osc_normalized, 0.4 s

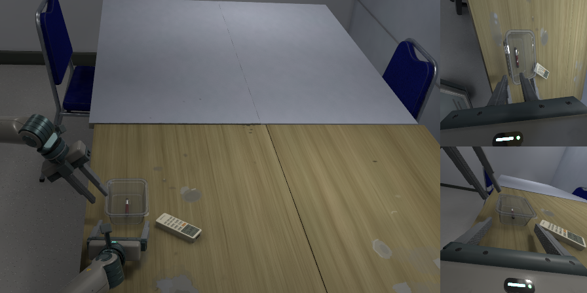R 507 295 27, 14 95 -27, 99 -13 5, 120. L 436 359 90, 58 0 -82, 82 0 58, 34. Camera 532 -1003 1141, 15 83 -54, 99 -12 8

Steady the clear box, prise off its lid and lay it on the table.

[0.031, 0.237, -0.015, 0.000, 0.000, 0.000, -0.87, 0.042, -0.001, -0.091, 0.000, 0.000, 0.000, 0.53]
